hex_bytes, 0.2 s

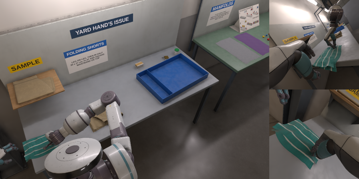R -610 1487 791, -4 100 0, -67 -3 74, 0, tips 20 55 153, 30 64 155, 5 58 153. L -856 1425 664, 28 83 49, -36 56 -74, 72, tips 21 -12 153, 30 -104 155, 6 -104 155. Base. Camera 2328, 2 73 68, 100 -2 0

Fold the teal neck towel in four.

800800800800800800FFF80080080080080080080080080079F8488548C98AD9065FF7FF816800800800800800800800800800800
